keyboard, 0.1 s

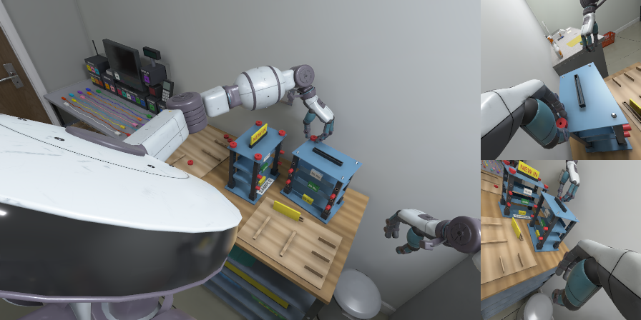R 522 694 415, 0 100 1, -3 -1 100, 31, tips 22 32 153, 33 84 154, 9 83 154. L 339 621 846, 0 100 0, -90 0 43, 23, tips 22 -34 154, 34 -76 154, 9 -77 155. Base. Camera 890, 3 67 74, 100 -5 0

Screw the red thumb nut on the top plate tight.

R> x1 L> r1 thumb -1 2 0 middle 0 -1 0
